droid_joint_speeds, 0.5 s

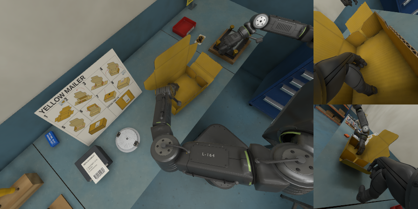R joints 22 62 -29 105 102 -56 -52, 465 -236 130, 9 23 -97, 37 90 25, 28, tips 13 11 90, 13 68 91, 6 36 62, -9 34 55, -18 33 49. L joints 65 40 -94 86 95 -36 -39, 513 103 14, 2 -1 -100, -29 96 -1, 64, tips 12 0 104, 18 -76 105, 4 -78 105, -10 -77 102, -23 -79 90. Torso joints 733. Base. Camera 288 425 800, 29 -24 -93, -69 -72 -3

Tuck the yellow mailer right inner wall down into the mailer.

[0.00, 0.00, 0.00, 0.00, 0.00, 0.00, 0.00, 0.24, 0.000, -0.035, 0.026, 0.005, 0.037, 0.027, -0.005, 0.063, 0.081, -0.003, 0.040, 0.081, -0.002, 0.018, 0.063, 0.00, 0.00, 0.00, 0.00, 0.00, 0.00, 0.00, 0.23, 0.000, 0.000, 0.000, 0.000, 0.000, 0.000, 0.000, 0.000, 0.000, 0.000, 0.000, 0.000, 0.000, 0.000, 0.000, 0.000, 0.000, 0.000, 0.000]
